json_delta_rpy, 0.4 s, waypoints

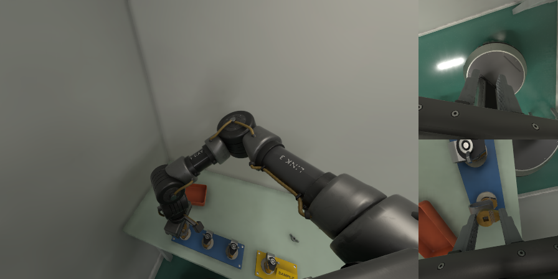R 369 38 95, 0 -1 -100, -86 51 0, 35. L 189 260 18, 0 0 -100, 50 -87 0, 30. Base. Camera 132 -17 748, 73 -15 -67, -21 -98 0

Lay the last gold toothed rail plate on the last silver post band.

{"right": {"position": {"x": -0.2, "y": 0.4, "z": -17.0}, "grip": 0.00}}
